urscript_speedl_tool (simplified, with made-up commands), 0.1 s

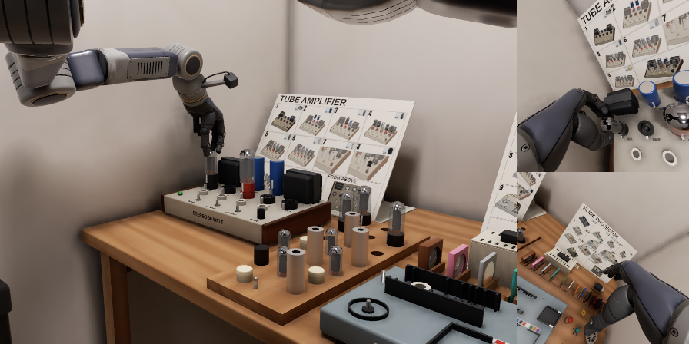R 401 10 486, 0 100 0, 69 0 73, 96, tips 15 -12 123, 21 106 124, 4 106 125, -13 107 122, -28 104 102. L -114 197 1147, -1 100 1, -31 0 -95, 35, tips 15 -21 124, 23 -71 126, 6 -72 126, -10 -41 64, -21 -38 58. Base. Camera 342, 0 22 98, 100 0 0

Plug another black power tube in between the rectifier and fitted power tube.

right: speedl(in_tool([0.000, 0.000, 0.000, 0.00, 0.00, 0.00]), a=5)
right: rq_move(0)
right: set_thumb([0.000, 0.000, 0.000])
right: set_index([0.000, 0.000, 0.000])
right: set_middle([0.000, 0.000, 0.000])
right: set_ring([0.000, 0.000, 0.000])
right: set_little([0.000, 0.000, 0.000])
left: speedl(in_tool([0.101, 0.036, -0.116, 0.00, 0.00, 0.00]), a=5)
left: rq_move(155)
left: set_thumb([0.000, 0.000, 0.000])
left: set_index([0.000, 0.000, 0.000])
left: set_middle([0.000, 0.000, 0.000])
left: set_ring([0.000, 0.000, 0.000])
left: set_little([0.000, 0.000, 0.000])
set_base([0.000, 0.000, 0.00])
